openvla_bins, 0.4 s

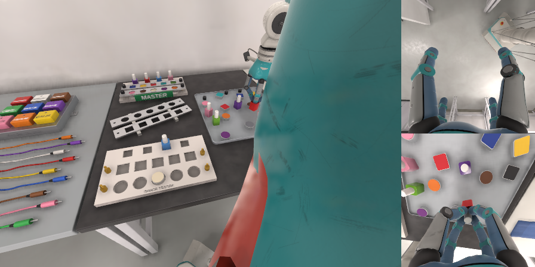R 187 -121 526, 0 71 70, 94 23 -23, 9, tips 0 -11 123, 10 0 123, 0 12 123, -12 0 123. L -458 125 -337, 0 71 71, 50 -61 61, 126, tips 0 73 123, 73 0 123, 0 -73 123, -73 0 123. Base. Head -60 45. Camera 377, 0 -71 -71

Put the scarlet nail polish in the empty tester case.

63 142 97 128 144 143 0 128 128 128 128 128 128 128 128 128 128 128 128 128 128 128 128 128 128 255 128 128 128 128 128 128 128 128 128 128 128 128 128 128 128 128 128
